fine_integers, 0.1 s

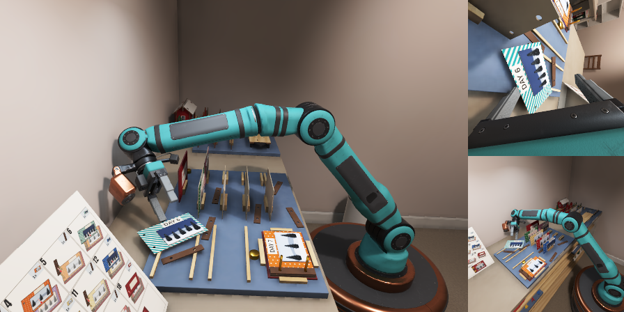R 272 -841 84, 67 47 -57, 47 33 82, 110. Base. Camera 969 -741 532, -92 10 -38, 9 99 5
27210,-84143,8423,11384,21773,11392,11000,0,0,0

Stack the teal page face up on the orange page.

27669,-84358,8458,11886,22721,10218,11000,-9,-7,3
